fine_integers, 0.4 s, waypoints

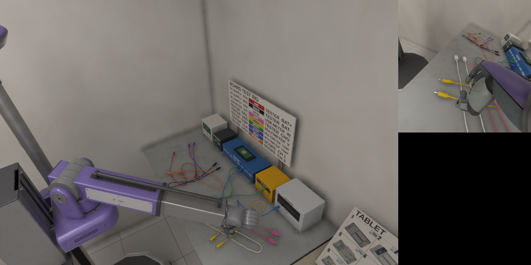R 519 -319 69, -26 4 -97, 18 98 0, 6, tips 17 30 104, 18 66 105, 6 36 87, -8 32 78, -19 33 70. Base. Camera 169 -889 1098, 37 73 -57, 84 -52 -12
51863,-31894,6875,-2568,-28669,-304,594,1726,3016,10387,1775,6612,10484,632,3609,8658,-849,3166,7780,-1853,3263,7004,0,0,0

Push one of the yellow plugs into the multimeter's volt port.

50211,-32462,3689,136,-28469,14,578,1641,3054,10413,1789,6628,10406,624,3595,8648,-849,3157,7755,-1775,3240,6978,1,-85,0
